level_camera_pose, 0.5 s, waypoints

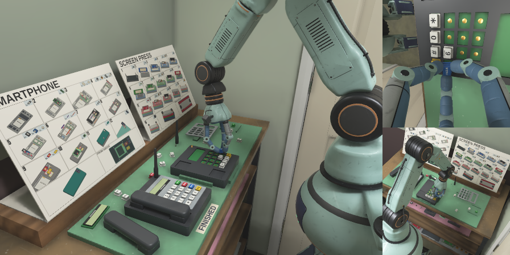R 111 457 852, 19 95 -25, -56 31 77, 13, tips 0 -14 147, 13 8 146, -12 7 146. Base. Camera 526, 1 41 91, 100 -2 0
R528614463519595475444531577013t500500500i500500500m500500500 B500500500

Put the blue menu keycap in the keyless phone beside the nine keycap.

R528617463518595473444532576000t500503499i498497499m501500499
